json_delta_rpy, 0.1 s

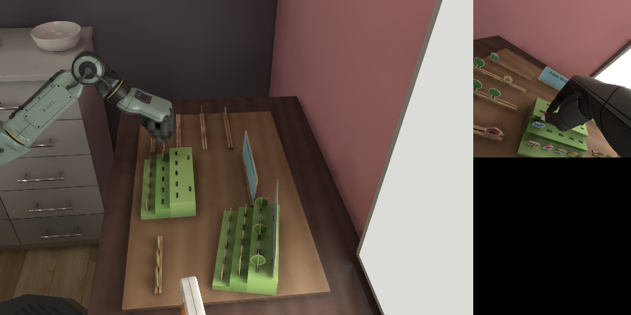R 506 -272 116, 9 -10 -99, 51 -85 13, 0, tips 20 49 148, 23 64 150, 8 54 76, -14 51 68. Base. Camera -143 -947 797, 65 43 -63, 58 -82 3

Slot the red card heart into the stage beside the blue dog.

{"arm": {"position": {"x": -11.8, "y": -7.5, "z": -8.4}}}
